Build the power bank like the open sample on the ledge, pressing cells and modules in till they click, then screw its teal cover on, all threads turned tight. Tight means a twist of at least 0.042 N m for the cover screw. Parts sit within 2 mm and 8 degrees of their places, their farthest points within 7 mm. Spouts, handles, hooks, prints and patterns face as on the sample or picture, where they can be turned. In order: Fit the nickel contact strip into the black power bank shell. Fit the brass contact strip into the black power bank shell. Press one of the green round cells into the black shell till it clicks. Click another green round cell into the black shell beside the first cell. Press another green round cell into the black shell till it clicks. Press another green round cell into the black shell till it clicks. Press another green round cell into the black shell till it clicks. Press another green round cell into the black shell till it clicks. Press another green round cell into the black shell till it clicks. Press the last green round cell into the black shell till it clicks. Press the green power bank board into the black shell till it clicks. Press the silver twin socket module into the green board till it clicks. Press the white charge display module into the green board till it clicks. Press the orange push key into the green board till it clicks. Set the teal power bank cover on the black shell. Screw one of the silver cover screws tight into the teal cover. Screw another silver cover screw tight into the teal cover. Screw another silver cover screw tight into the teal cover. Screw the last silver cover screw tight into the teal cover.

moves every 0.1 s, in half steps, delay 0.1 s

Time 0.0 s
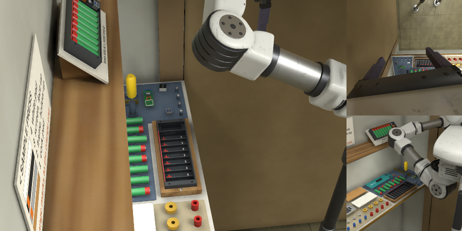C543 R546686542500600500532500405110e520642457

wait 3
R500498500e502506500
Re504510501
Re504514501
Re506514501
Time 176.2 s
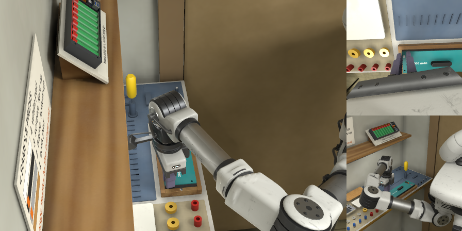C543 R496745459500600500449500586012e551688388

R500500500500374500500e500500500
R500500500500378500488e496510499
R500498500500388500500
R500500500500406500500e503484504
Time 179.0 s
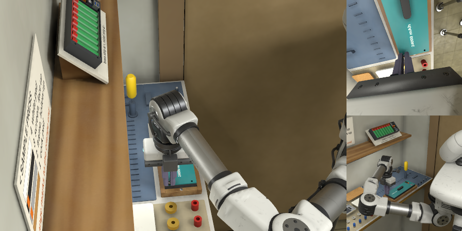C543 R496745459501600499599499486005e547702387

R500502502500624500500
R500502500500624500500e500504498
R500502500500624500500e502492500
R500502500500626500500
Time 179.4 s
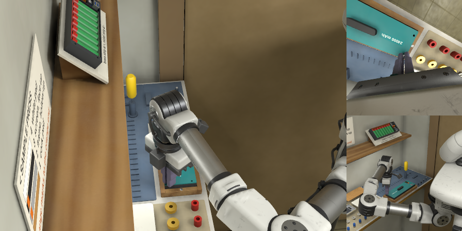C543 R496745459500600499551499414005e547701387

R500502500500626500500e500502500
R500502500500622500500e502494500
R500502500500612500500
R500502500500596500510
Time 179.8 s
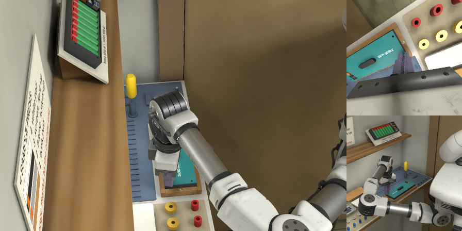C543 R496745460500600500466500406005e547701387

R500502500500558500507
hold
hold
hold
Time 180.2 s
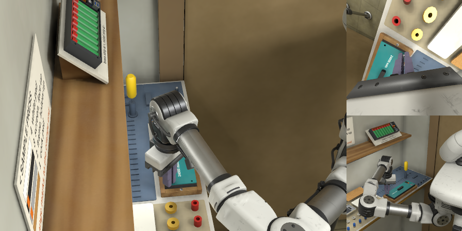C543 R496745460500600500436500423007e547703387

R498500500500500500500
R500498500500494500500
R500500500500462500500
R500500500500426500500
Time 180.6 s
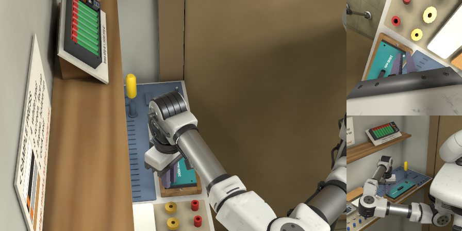C543 R496745459500600500439500421012e547702387

R500500500500398500500
R500500500500384500500
R500500500500376500500
R500500500500376500500e511458506
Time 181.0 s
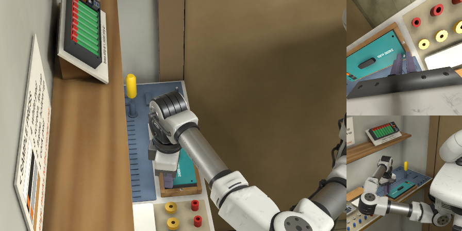C543 R496745459500600500509500400012e548696387

R500500500500376500500
R500500500500376500500
R500500500502374500500e506484503
R500500500502374500500e504492501
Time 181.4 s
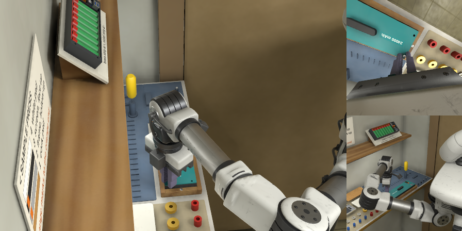C543 R496745459500600499583499445012e551689388

R500500500500376500500e502498498
R500498500500376500500e500500500
R500500500500376500500e500504498
R500500500500374500500e500504498
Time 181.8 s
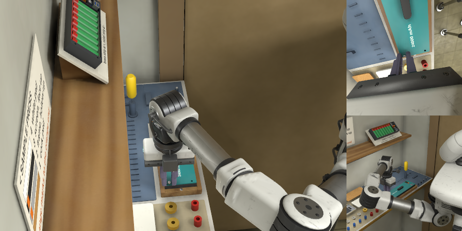C543 R496745460500600500595500530012e551689388

R500500500500374500500e502494500
R500500500500376500500e500502498
R500500500500376500500
R500500500500376500500e500504498
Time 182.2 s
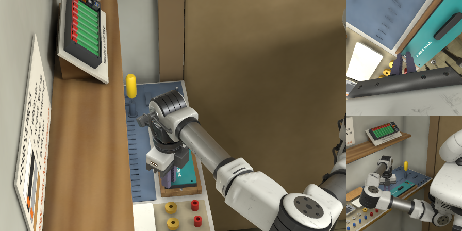C543 R496745459501600500536500593012e551688389

R500498500500374500500e500500500
R500502500500374500500e496512498
R500500500500374500500e500500500
R500500500500376500500e500502500
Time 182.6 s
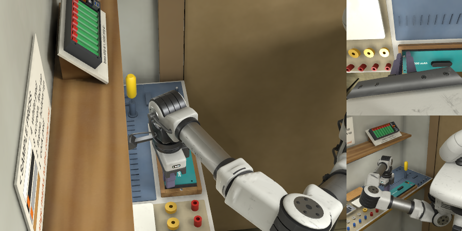C543 R496745459501600500449501586012e551689388

R500500500500376500500e502496500
R500500500500378500500
R500500500500388500500e509472505
R500500500500404500500e500500500
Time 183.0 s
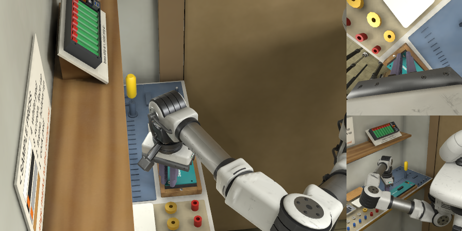C543 R496745459500600500401500515012e552686389

R500500500500442500500
R500500500500478500500e496512498
hold
hold
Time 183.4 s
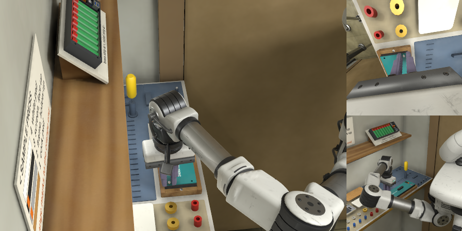C543 R496745459500600500402500480012e551688389

R500502500500500500488
hold
R500500500
hold
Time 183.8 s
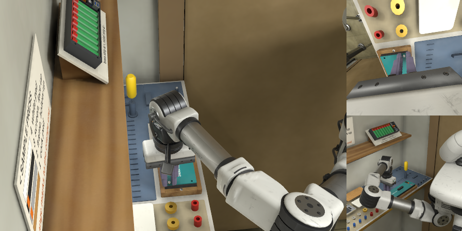C543 R496745459500600500402500480006e551688389

R500500500500506500500
R500500500500536500500
R500500500500570500500
R500500500500596500500
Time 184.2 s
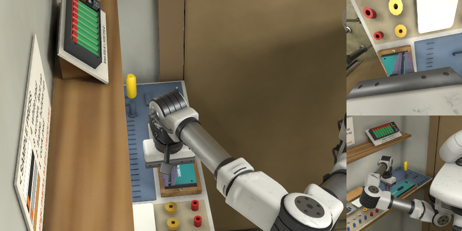C543 R496745459500600500400500497005e551690388

R500500500500608500500
R500500500500614500500e486540496
R500500500500616500500
R500500500500616500500
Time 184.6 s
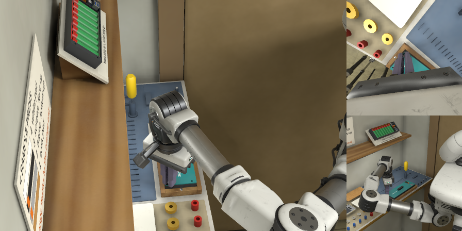C543 R496745459500600499427501568005e548697387

R500498500500616500500
R498498500500618500500e496512499
R500500500500618500500e500500500
R500498500500616500500
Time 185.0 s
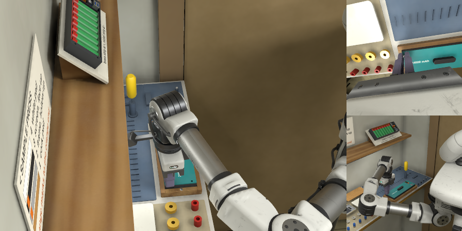C543 R496745459501600499502501600005e547700387

R500498500500616500500e500500500
R498498500500616500500e502494500
R500498500500616500500
R500498500500616500500e500500500
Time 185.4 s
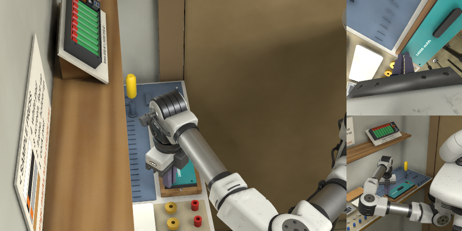C543 R496745459500600499575500566005e547701387

R500498500500618500500e502492500
R500498500500616500500
R498498500500616500500e500500500
R500498500500616500500e502492500
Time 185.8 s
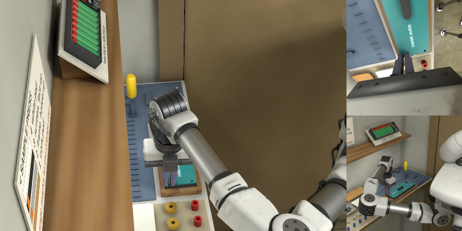C543 R496745459500600500599500488005e547701387

R500498500500618500500
R500498500500618500500e500500500
R500500500500618500500e502494500
R498498500500616500500
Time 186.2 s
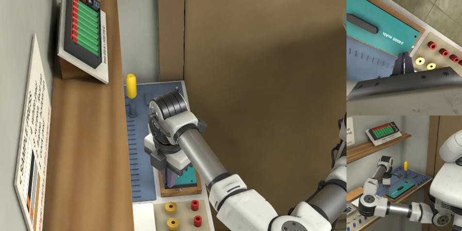C543 R496745459500600500558500418006e547701387

R500498500500616500500e500500500
R500500500500606500500e502488502
R500498500500590502510
R500498500500554500507
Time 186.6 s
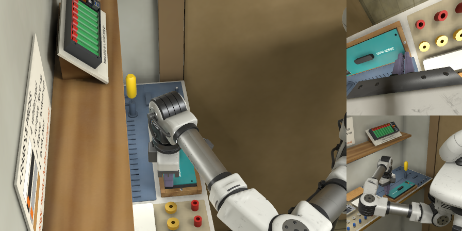C543 R496745459500600500484500401005e547700387

hold
R500500500498504500500
hold
R500500500500500500500
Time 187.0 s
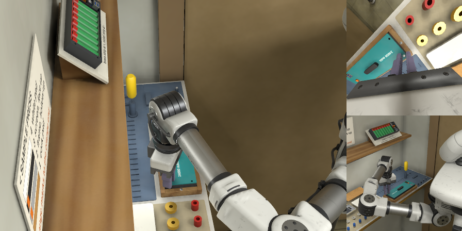C543 R496745459500600499468500405012e547701387

hold
hold
hold
R501490504500494500504
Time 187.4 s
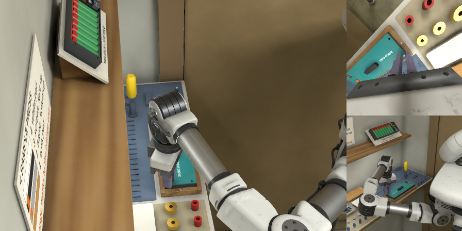C543 R496745459500600500468500405012e547701387

R500482512500486500500
R502480531500466500500
R502484547500448500500
R502486559500432500500
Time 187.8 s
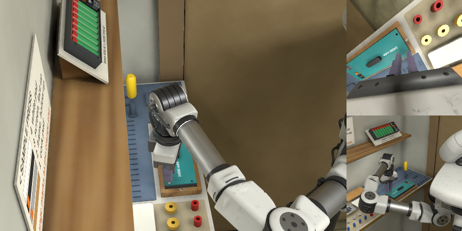C543 R496742465500600500490500401016e544697391

R505488567500422500500
R507492571500416500500
R507494571500416500500
R507498571500416500500
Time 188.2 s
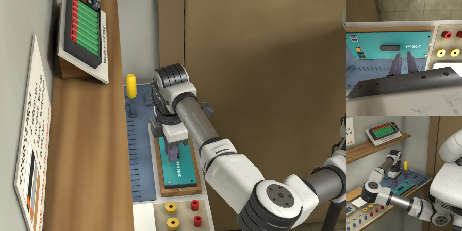C543 R497740479500600499546499411016e539688400

R509500572502418500500e468490548
R509502572502418500500e465498550
R507502571502416500500e461512551
R509504572500416500500e467502554
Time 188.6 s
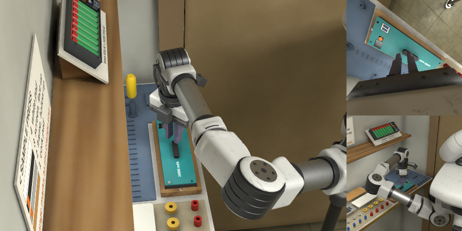C543 R499740494500600499588499452016e531687411

R509506572500416500500e470496557
R509508572500416500500e470504557
R507510571500416500500e472506559
R507510569500416500500e476502559
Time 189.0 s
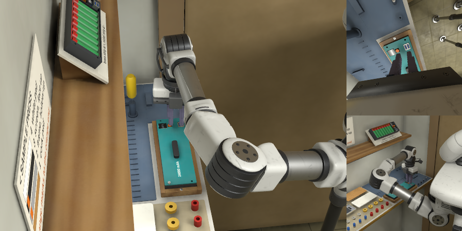C543 R500742509501600499599499511016e525687423

R507506569500416502500e476508557
R507508569502416502500e478508560
R505510571502416500500
R505512567500418500500e486502563
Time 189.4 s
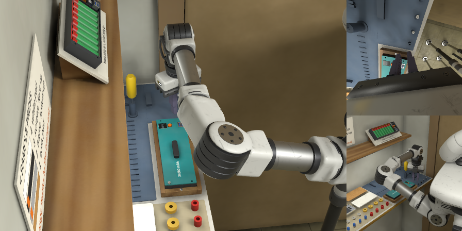C543 R501743524500600499576500565016e521688436

R506514561500424500500e485516556
R504512547500442500500e489514541
R502506531502462500500
R502502514502482502500
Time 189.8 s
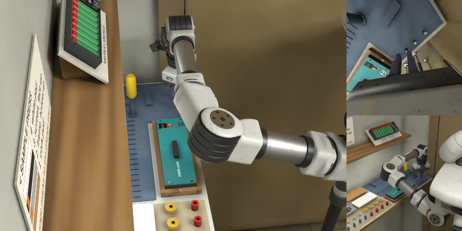C543 R502746534500600499542500591016e519690446

hold
R500500500500500500500
hold
hold
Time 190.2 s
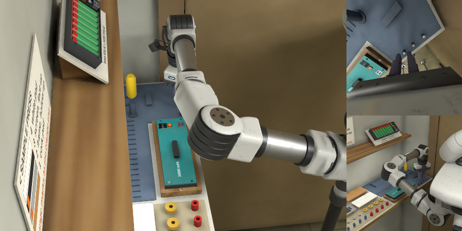C543 R502746535500600500539500592016e519689446

R500502500
R500506500
R500514500
R500518500
R500516500
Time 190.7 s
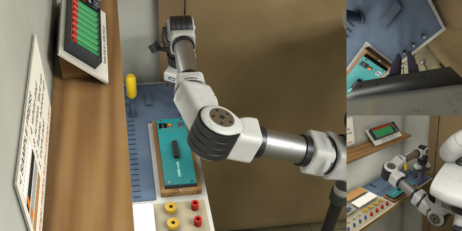C543 R502748535500600500539500592016e518690446

R500510500
hold
R500502500
R500500500500500500490
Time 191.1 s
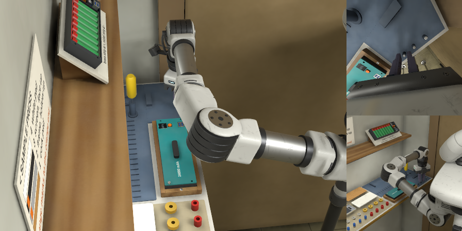C543 R502749535500600500539500592016e518691446

hold
R500500500
hold
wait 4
R500494500
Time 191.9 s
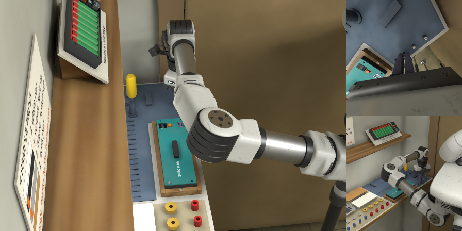C543 R502749535500600500539500592006e518691446

R500486500
R500480500
R500480500
R500486498500492500500
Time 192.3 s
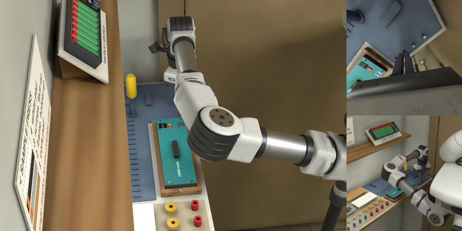C543 R502746535500600500539500592006e519689446

R499492492500478500500
R500492482500454500500
R500490472500432500500e503502474
R501488464500416500500e502508468
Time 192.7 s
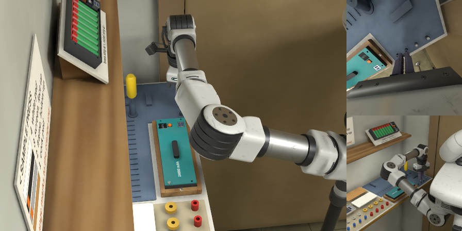C543 R502744531500600500510500599006e520688443

R501490462498408500500e506498467
R501488462498404500500e506500467
R501488462500404500500e509496465
R499490462500404500500e515486464
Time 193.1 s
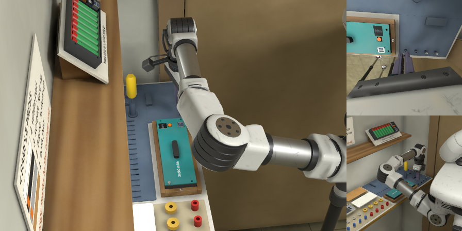C543 R503742523500600499446500584006e521688435

R501490462500406500500e511496465
R502498466500416500500e506508469
R500506470500430500500
R501506480500452500500
